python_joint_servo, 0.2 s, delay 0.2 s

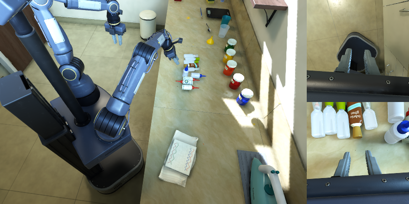R joints -31 74 -6 44 -46 65 83, 681 17 894, 41 -32 -85, -61 -79 1, 31. L joints -30 5 -26 106 -19 72 40, 380 253 1039, 0 -1 -100, 50 -87 1, 26. Torso joints 487. Camera -21 -589 1706, 36 44 -82, 79 -62 2
right.servo_j([-0.538, 1.296, -0.105, 0.768, -0.799, 1.136, 1.455])
right.gripper.move(0.031)
left.servo_j([-0.520, 0.081, -0.457, 1.850, -0.326, 1.254, 0.691])
left.gripper.move(0.026)
torso.move(0.487)

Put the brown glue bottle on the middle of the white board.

right.servo_j([-0.502, 1.334, -0.111, 0.719, -0.803, 1.108, 1.427])
